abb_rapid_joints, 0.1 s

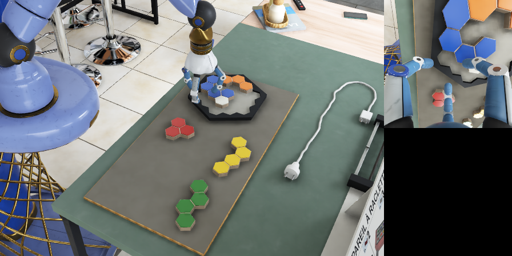R joints -53 43 -37 100 35 48 32, 489 216 51, 0 2 -100, 84 -54 -1, 63, tips 0 -40 142, 34 20 142, -34 20 142. Torso joints 510. Base. Camera 728 -795 864, -19 71 -68, 97 26 0
MoveAbsJ [-53.3,43.1,-36.9,100.5,34.8,47.7,32.2], vmax, fine, tool0;
g_MoveTo 63.4;
Set_thumb [0.0,-40.1,142.2];
Set_index [34.2,19.7,141.9];
Set_middle [-34.0,20.2,141.5];
Set_torso [510.5];
Set_base [0.0,0.0,0.0];

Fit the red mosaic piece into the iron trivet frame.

MoveAbsJ [-48.2,39.2,-35.1,106.9,32.5,44.2,19.9], vmax, fine, tool0;
g_MoveTo 62.7;
Set_thumb [0.0,-38.8,141.7];
Set_index [34.1,19.5,142.1];
Set_middle [-33.8,20.3,141.8];
Set_base [0.0,0.2,0.0];
